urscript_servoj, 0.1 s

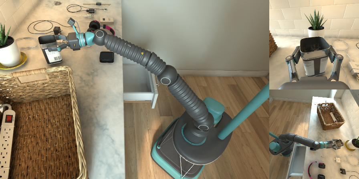R joints 64 40 36 -120 -34 -58, 535 -732 1018, 81 -58 -7, -58 -81 0, 76. Torso joints 151. Camera 808 -12 1485, -54 -40 -74, -66 75 8
servoj([1.1239, 0.7029, 0.6230, -2.0932, -0.5915, -1.0056])
rq_move(53)
set_torso([0.151])

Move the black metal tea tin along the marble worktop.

servoj([1.1157, 0.5354, 0.8934, -1.9649, -0.5331, -1.1540])
rq_move(79)
